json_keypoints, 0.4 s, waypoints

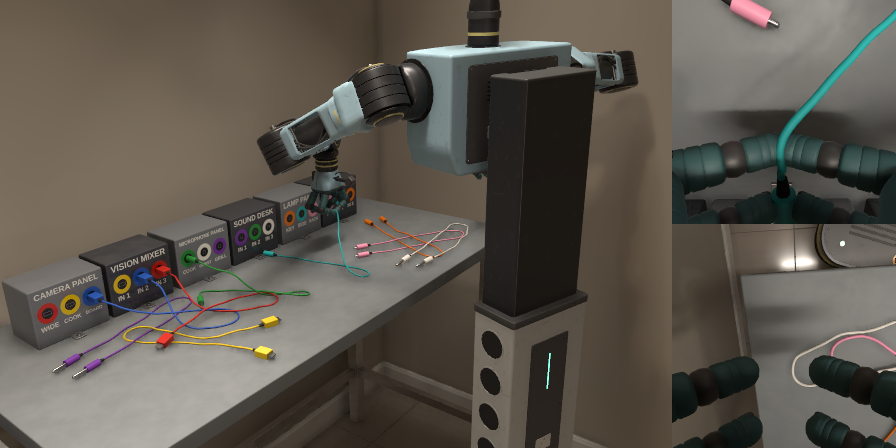R 333 -313 140, 0 0 -100, -26 97 0, 24, tips 19 -20 109, 19 20 109, -19 20 109, -19 -20 109. L 502 102 78, -1 0 -100, -29 96 0, 0, tips 19 3 107, 19 -6 108, -19 -11 106, -19 11 107. Base. Camera -919 946 641, 81 -49 -33, -53 -85 -4
{"right": {"points": [333.1, -313.7, 259.8, 338.6, -334.6, 139.8, 327.3, -292.3, 139.9], "thumb": [18.6, -19.8, 108.7], "index": [18.6, 20.3, 108.9], "middle": [-18.6, 19.7, 109.1], "ring": [-18.6, -20.0, 109.1]}, "left": {"points": [502.2, 101.8, 198.3, 498.6, 111.3, 78.3, 504.5, 92.2, 78.3], "thumb": [18.6, 3.1, 107.3], "index": [18.6, -5.8, 107.7], "middle": [-18.6, -10.5, 106.4], "ring": [-18.6, 11.3, 106.6]}, "base": [0.0, 0.0, 0.000]}

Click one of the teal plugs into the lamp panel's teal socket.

{"right": {"points": [332.7, -313.0, 260.0, 338.2, -334.2, 140.0, 326.9, -291.6, 140.1], "thumb": [18.6, -19.9, 108.8], "index": [18.6, 20.5, 109.1], "middle": [-18.6, 19.6, 108.8], "ring": [-18.6, -19.7, 108.7]}, "left": {"points": [524.8, 104.8, 176.5, 521.8, 113.9, 56.5, 527.9, 94.8, 56.6], "thumb": [18.6, -11.9, 92.8], "index": [18.6, 15.4, 83.8], "middle": [-18.6, 9.9, 86.8], "ring": [-18.6, -9.3, 86.2]}}
